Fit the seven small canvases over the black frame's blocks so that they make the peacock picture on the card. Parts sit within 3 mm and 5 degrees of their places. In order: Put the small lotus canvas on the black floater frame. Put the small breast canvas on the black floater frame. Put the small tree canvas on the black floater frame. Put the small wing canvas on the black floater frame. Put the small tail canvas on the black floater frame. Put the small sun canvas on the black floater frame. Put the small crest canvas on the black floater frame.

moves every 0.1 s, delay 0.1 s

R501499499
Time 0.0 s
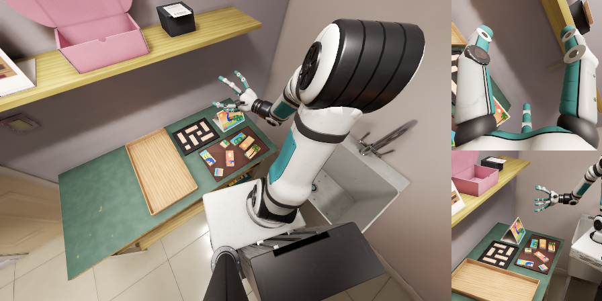C560 R503619394423507563563494578158t500410647i585472647m553573647r447573647l415472647e541532296

B501505506
B502518520
B503534538
B503546551
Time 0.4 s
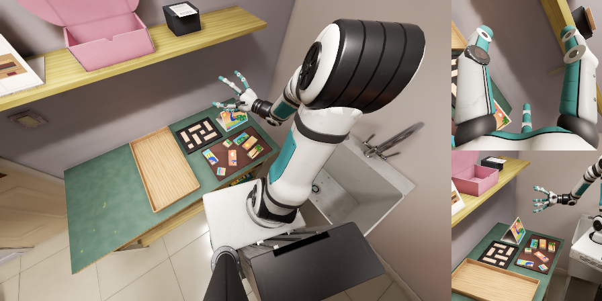C560 R502619394423507563563494578158t500410647i585472647m553573647r447573647l415472647e541532296

B504550556
B504546551
B503534539
B501517521
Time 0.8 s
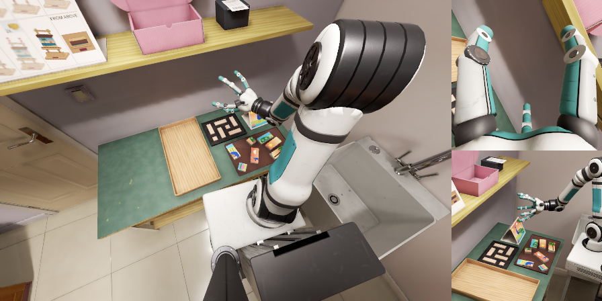C560 R503619394423507563563494578158t500410647i585472647m553573647r447573647l415472647e545532296

hold
hold
hold
hold
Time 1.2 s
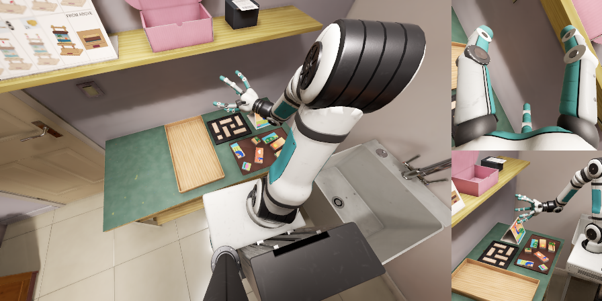C560 R503619394423507563563494578158t500410647i585472647m553573647r447573647l415472647e541532296

hold
hold
hold
hold
